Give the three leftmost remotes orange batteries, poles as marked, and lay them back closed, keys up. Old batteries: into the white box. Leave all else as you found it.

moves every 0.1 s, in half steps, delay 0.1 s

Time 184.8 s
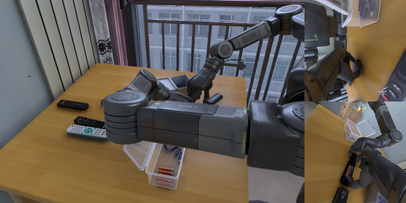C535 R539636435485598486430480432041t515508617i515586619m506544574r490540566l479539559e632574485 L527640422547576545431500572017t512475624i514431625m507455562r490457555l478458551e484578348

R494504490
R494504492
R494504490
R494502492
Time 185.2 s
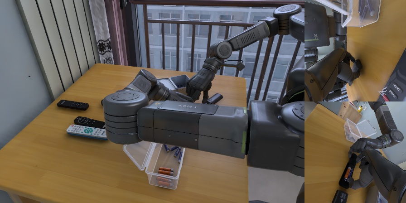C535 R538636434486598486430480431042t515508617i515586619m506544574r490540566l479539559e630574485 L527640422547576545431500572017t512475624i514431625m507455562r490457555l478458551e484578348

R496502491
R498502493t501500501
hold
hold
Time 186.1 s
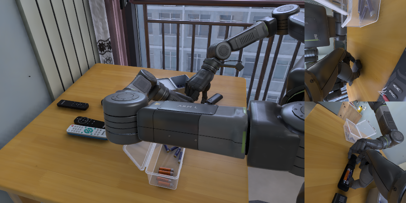C535 R537636433485598486430480431040t515509617i515585618m506544574r490540566l479539559e629574485 L527640422547576545431500572017t512475624i514431625m507455562r490457555l478458551e484578348

R506490502t501499500
R507490504
R509492507
R510496509t499500500
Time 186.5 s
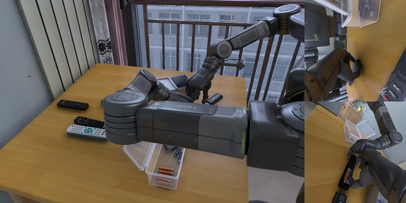C535 R538634433485598485430479432041t516508617i515586618m506544574r490540566l479539559e630574485 L527640422547576545431500572017t512475624i514431625m507455562r490457555l478458551e484578348

R511498511
R510498509
hold
hold
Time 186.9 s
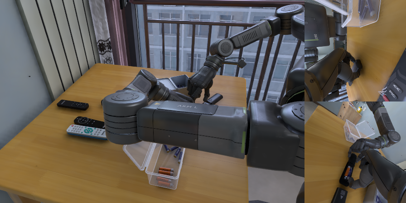C535 R540634435485598486430479432041t515508617i515586618m506544574r490540566l479539559e633574486 L527640422547576545431500572017t512475624i514431625m507455562r490457555l478458551e484578348

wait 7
R501502498
R501504498
R501506498
R500508500
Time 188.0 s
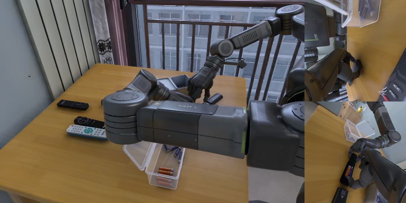C535 R540635435485598485430479432041t515508617i515586618m506544574r490540566l479539559e633575486 L527640422547576545431500572017t512475624i514431625m507455562r490457555l478458551e484578348

R502508501
R502508501
R499506498
R497504495
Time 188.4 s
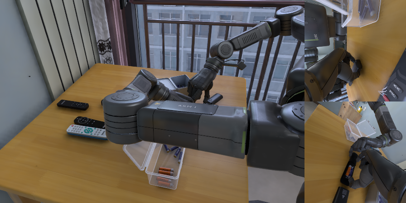C535 R540636435485598486430479432041t515509617i515586618m506544574r490540566l479539559e633575485 L527640422547576545431500572017t512475624i514431625m507455562r490457555l478458551e484578348

R496504493
R494504492
R494504492
R494504492
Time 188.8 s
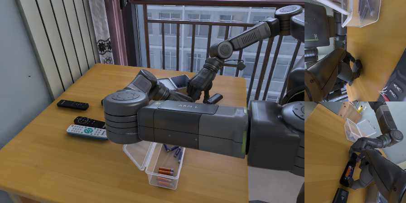C535 R539636435486598486430480431043t515506617i515586618m506544574r490540566l479539559e631575485 L527640422547576545431500572017t512475624i514431625m507455562r490457555l478458551e484578348

R494504490
R492502490t500504500e490498499
R491502487
R491502487t500506499
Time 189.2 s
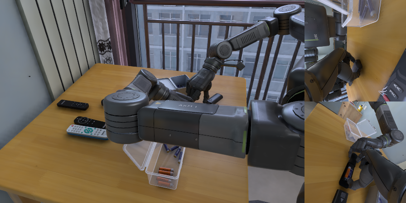C535 R538636434486598487430481432046t516504618i515586618m506544574r490540566l479539559e629574485 L528640422547576545431500572017t512475624i514431625m507455562r490457555l478458551e484578348

R493502488t499508499
Rt499509498
R494502490497500503500t499510498
Rt499511498
Rt499512497
hold
R494500490t498513496
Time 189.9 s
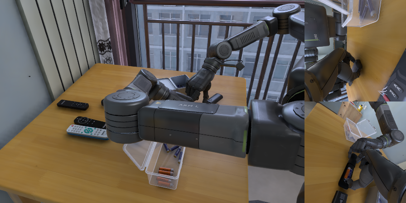C535 R538636434486598487430481432046t516504618i515586618m506544574r490540566l479539559e629573485 L528640422547576545431500572017t512475624i514431625m507455562r490457555l478458551e484578348

R495498488t498513496
R493496488t498514496
hold
R491494487t498514496
R491494487t498515496
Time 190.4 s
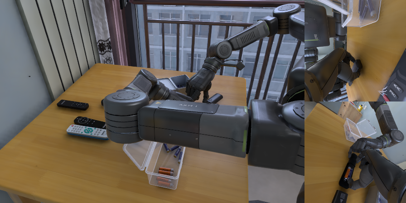C535 R538636434486598487430481432044t515505618i515586618m506544574r490540566l479539559e629573485 L527640422547576545431500572017t512475624i514431625m507455562r490457555l478458551e484578348

R491492487t498515495
Rt499515495
R493492488t499515495
R493492488t499515495
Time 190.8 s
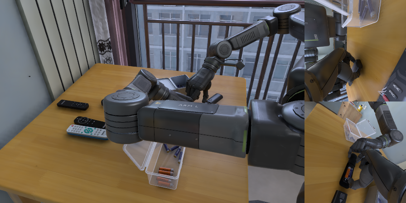C535 R538635434486598487430481432043t515506618i515586618m506544574r490540566l479539559e630573485 L527640422546576545431500572017t512475624i514431625m507455562r490457555l478458551e484578348

R491490487t499515495 Lt507461483
R491490487
R491490487
R493490488t500515495
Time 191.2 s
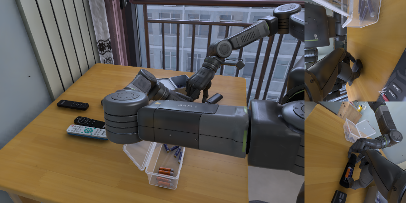C535 R538634434486598487430481432043t514507617i515586618m506544574r490540566l479539559e630573485 L527640422546576545431500572017t513475624i514431625m507455562r490457555l478458551e483578348

R494488486
R495490488
R501492496t500515495
R512500509t500496502
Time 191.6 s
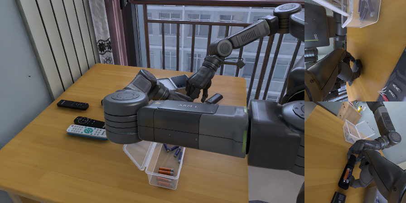C535 R537633433485598486430480432032t515518614i515586618m506544574r490540566l479539559e629573485 L527640422546576545431500572017t513475624i514431625m507455562r490457555l478458551e484578348

R519502515t500489504
R519502515t500488504
R517500515
R513494512
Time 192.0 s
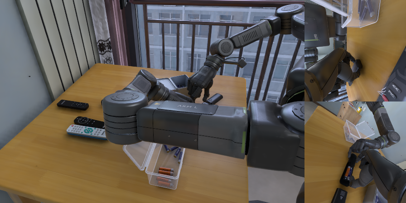C535 R540634435485598486430479432039t515511617i515586618m506544574r490540566l479539559e633574485 L527640422547576545431500572017t512475624i514431625m507455562r490457555l478458551e484578348

R509486507
R504484501
hold
R500496500
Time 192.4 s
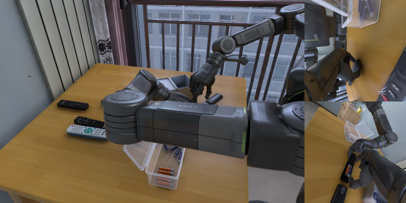C535 R542632437485598485430479432041t515508617i515586618m506544574r490540566l479539559e636574485 L527640422547576545431500572017t512475624i514431625m507455562r490457555l478458551e484578348

hold
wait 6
R497502497
R491508493
R488512491e481498501
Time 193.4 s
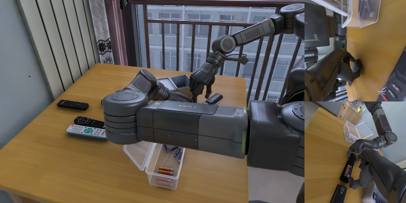C535 R541631437485598486430479432041t515508617i515586618m506544574r490540566l479539559e636574486 L527640422547576545431500572017t512475624i514431625m507455562r490457555l478458551e484578348

R490510491500502500500
R493506496
R499504498
R502506499
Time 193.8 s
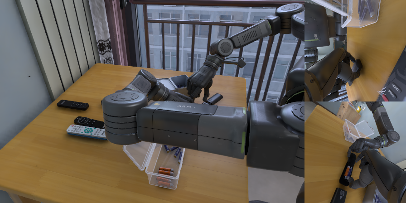C535 R539634435485598486429479432041t515508617i515586618m506544574r490540566l479539559e632574486 L527640422547576545431500572017t512475624i514431625m507455562r490457555l478458551e484578348

R502508499
R502508501
R500508500
R499506498
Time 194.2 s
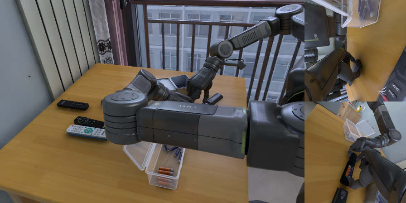C535 R539636435485598486429479432041t515508617i515586618m506544574r490540566l479539559e632574486 L527640422547576545431500572017t512475624i514431625m507455562r490457555l478458551e484578348

R497504495
R495502495
R495502495t501501500
R496502493
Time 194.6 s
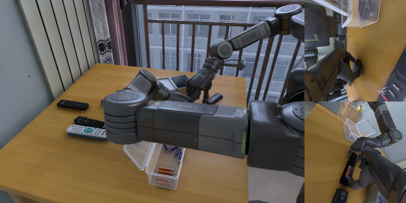C535 R538636435485598486429480432043t515506617i515586618m506544574r490540566l479539559e631574485 L527640422547576545431500572017t513475624i514431625m507455562r490457555l478458551e484578348

R494504492t500503500
R494502490t500504500
R492502490
R493504488t500506499
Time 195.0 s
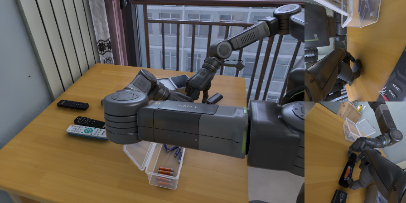C535 R538636434486598487429480432045t515505618i515586618m506544574r490540566l479539559e630574485 L527640422547576545431500572017t513475624i514431625m507455562r490457555l478458551e484578348

R493504488
R493502488t500507499
R491502487t500508498
R490502485t500510498
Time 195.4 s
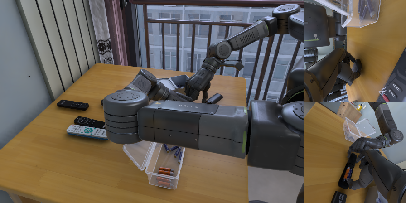C535 R537635434486598487429481432046t515503618i515586618m506544574r490540566l479539559e628573485 L527640422546576545431500572017t513475624i514431625m507455562r490457555l478458551e484578348

R490502485t500511497
R490502485t499513497
Rt499514497
Rt498515496
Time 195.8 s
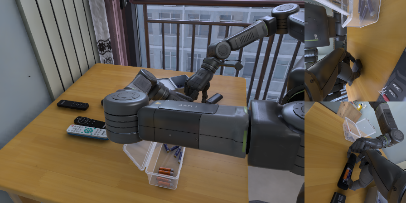C535 R536635434486598487429482432048t516502618i515586618m506544574r490540566l479539559e628573485 L527640422546576545431500572017t513475624i514431625m507455562r490457555l478458551e484578348

Rt498517496
Rt498518495
hold
Rt498519494
hold
Rt498519493
hold
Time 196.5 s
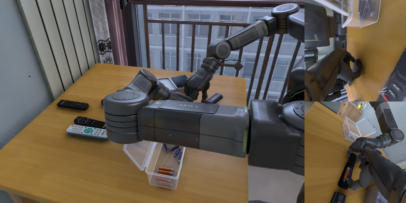C535 R537636434487598488429482432046t515504618i515586618m506544574r490540566l479539559e628573485 L527640422546576545431500572017t513475624i514431625m507455562r490457555l478458551e483578348

hold
hold
R493498481
R493496481
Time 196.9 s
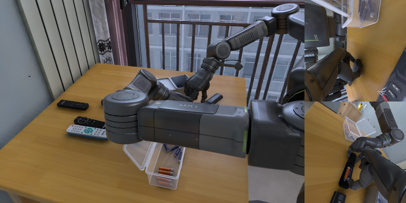C535 R536636434487598488429482432045t514505617i515586618m506544574r490540566l479539559e628573485 L527640421546577545431500572017t514474624i514430625m507455562r490457555l478458551e483578348

R493494481
hold
R492492483
R492492483
